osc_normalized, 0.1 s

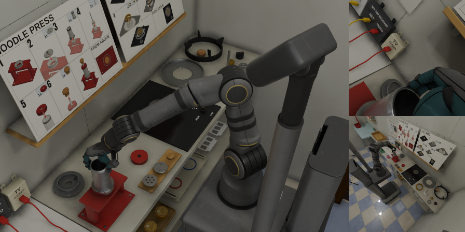R 451 215 206, -2 0 -100, 98 19 -2, 49, tips 10 6 105, 18 68 106, 3 68 105. Base. Camera -151 801 1186, 36 -63 -69, -87 -49 0

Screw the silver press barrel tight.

[0.002, -0.002, 0.003, 0.002, -0.002, -0.251, 0.16, 0.010, -0.001, -0.007, 0.000, 0.000, 0.000, 0.000, 0.000, 0.000, 0.000, 0.000, 0.000]
